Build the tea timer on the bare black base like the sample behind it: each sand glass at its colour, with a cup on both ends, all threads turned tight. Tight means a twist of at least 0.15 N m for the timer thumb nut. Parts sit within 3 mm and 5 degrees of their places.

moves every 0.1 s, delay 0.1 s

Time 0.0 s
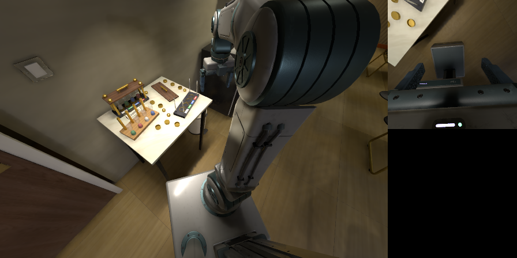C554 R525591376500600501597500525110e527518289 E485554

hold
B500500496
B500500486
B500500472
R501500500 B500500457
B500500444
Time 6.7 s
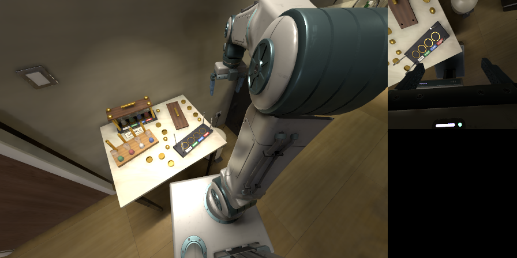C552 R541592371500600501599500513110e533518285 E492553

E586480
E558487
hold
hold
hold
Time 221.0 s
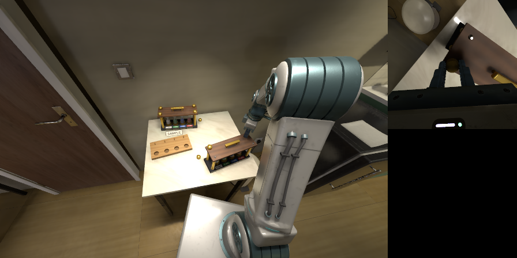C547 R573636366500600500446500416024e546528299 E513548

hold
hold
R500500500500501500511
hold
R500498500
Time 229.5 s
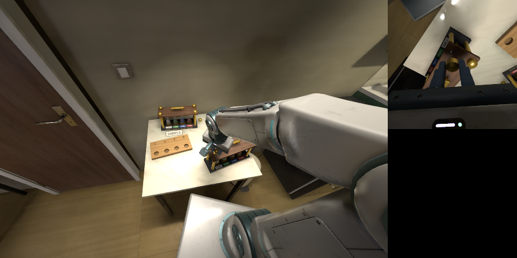C547 R526625332510598515417500556024e544519254 E513548

hold
hold
R500502500
R500504499
R500505499
R500505499
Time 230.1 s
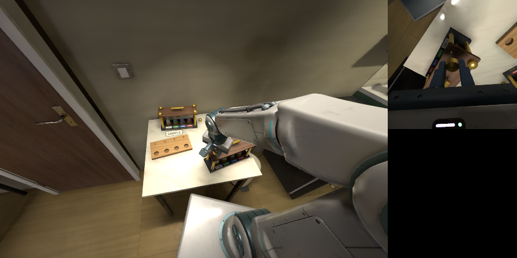C547 R526627331510598515417500556024e544519255 E513548

R500505499
R500506499
R500506500
R500505500
R500505500
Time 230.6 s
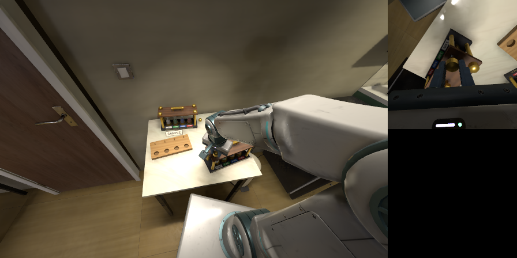C547 R526630331510598515417500556024e543519257 E513548

R500505500
R500505500
R500505500
R501505500
R501505500
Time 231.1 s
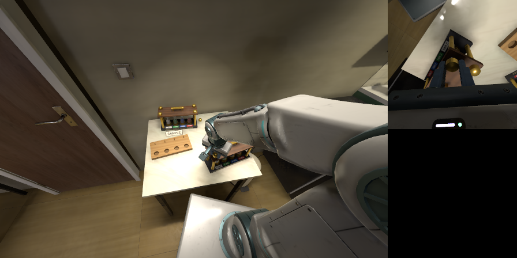C547 R526632331510598515417500556024e543519259 E513548

R500505500
R500505499
R500505499
R500505500
hold
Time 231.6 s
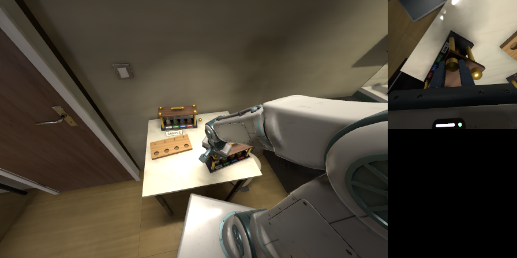C547 R526635331510598515417500556024e543519261 E513548

R500500500
hold
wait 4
R500500501500500500510
R500500501500500500509
hold
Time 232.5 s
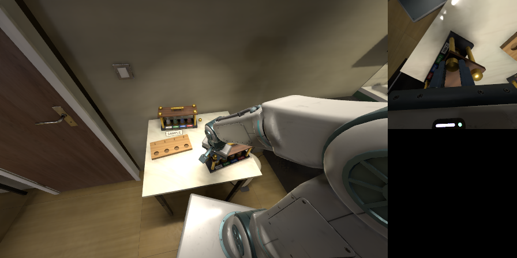C547 R526635331510598515417500556034e543519261 E513548

R500500500498500501500
R500500499495500503500
R500501500492500506500
R500501500491500507500
R500500500492500505500
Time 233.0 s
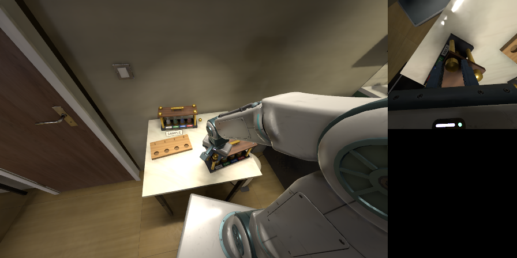C547 R526635331504600507417500556033e543519265 E513548

R500500499495500503500
R500500499497500502500
R500500500
hold
hold
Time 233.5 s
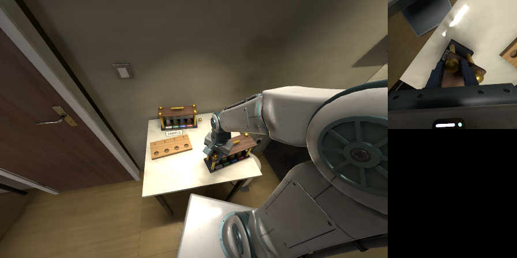C547 R526635331500600500417500556033e543519267 E513548

R500500499500524500485
R500500499500549500500
R500500500501561500500
R500500500500562499500
R500500500500563499493
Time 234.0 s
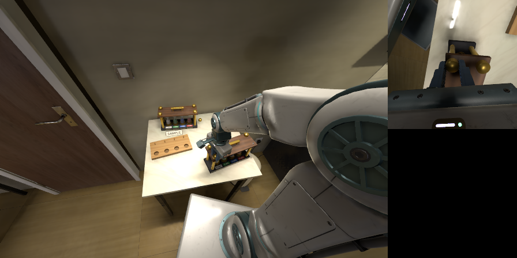C547 R526635331500600500469500595024e543519267 E513548

R500501500500563500500
R500501500500563500500
R500501500500562500500
R500501500500562499500
R500501500500563499500
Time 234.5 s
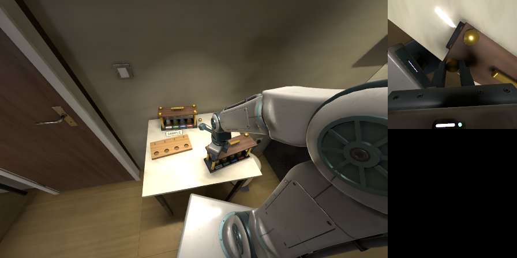C547 R526636331500600500571500570024e543519267 E513548

R500501500500563499500
R500501500501563500500
R500501500501562500500
R500501500500562499500
R500501500500562499500
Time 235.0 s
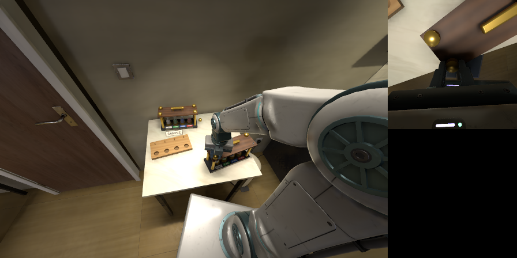C547 R526636331500600500594500467024e543519267 E513548

R500501500500563499500
R500501500500563500500
R500501500500563500500
R500501500500562499500
R500501500500562499500
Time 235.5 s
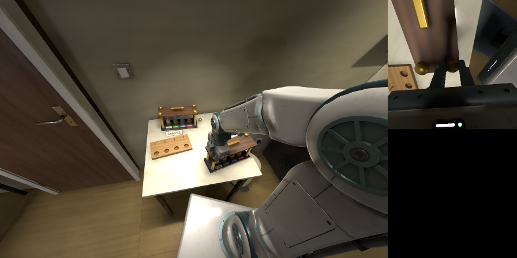C547 R526636331500600500511500401024e543519267 E513548

R500501500500562500500
R500501500500559500500
R500501500500538500500
R500501500500511500510
R500501500500479500509
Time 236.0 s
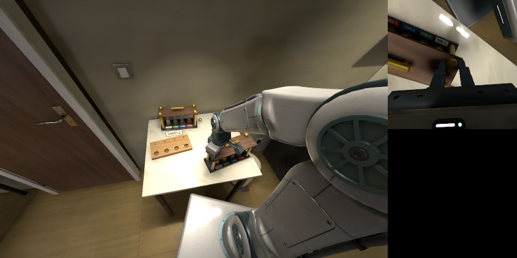C547 R526636331500600500432500427024e543519267 E513548

R500500500500455500500
R501500500500444500500
R501500500500441500500
R500500500500441500500
R500500500500441501500
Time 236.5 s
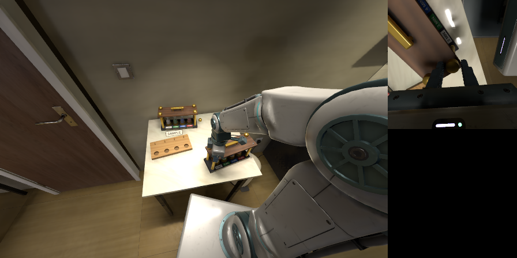C547 R526636331500600500506500400033e543519267 E513548

R500500499500441501500
R500500500500441500500
R500499500500441500500
R500499500500441500500
R501500500500441500500
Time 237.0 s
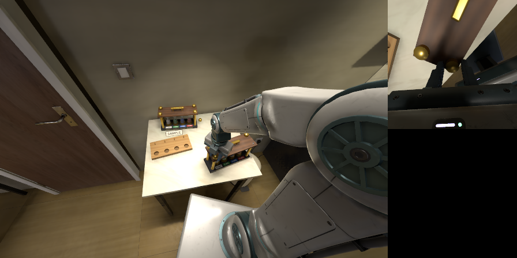C547 R526636331500600500590500456033e543519267 E513548

R500500500499441500500
R500500500499441500500
R500500500500441500500
R500500500500441500500
R500500500500441500500
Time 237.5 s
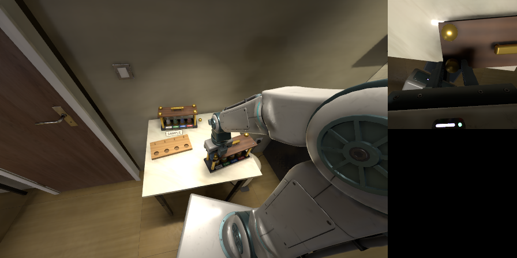C547 R526636331500600500583500556033e543519267 E513548

R500500500500441500500
R500500500500441500500
R500500500500441500500
R500500500499441500500
R500500500499441500500
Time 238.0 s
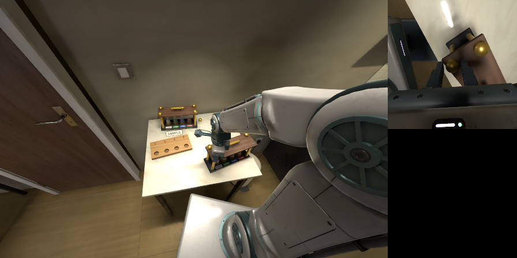C547 R526636331500600500492500600033e543519267 E513548

R500500500500441501500
R500500500500441501500
R501500500500445500500
R500500500500465500500
R500500500500486500500
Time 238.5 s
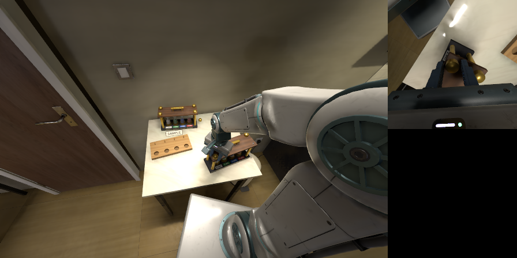C547 R526636331500600500412500547033e543519267 E513548

hold
hold
R500500500500525500485
R500500500500550500500
R500500500500562500500
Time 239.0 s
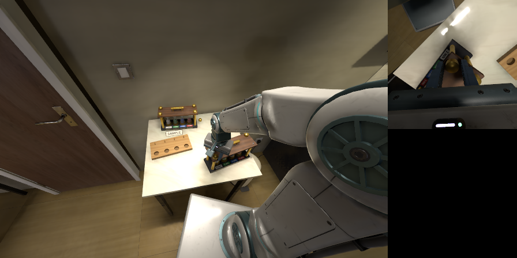C547 R526636331500600500421500561023e543519267 E513548

R500500500500563500500
R500500500500563500493
R500500500500563499504
R500500500500563499500
R500500500500563499500
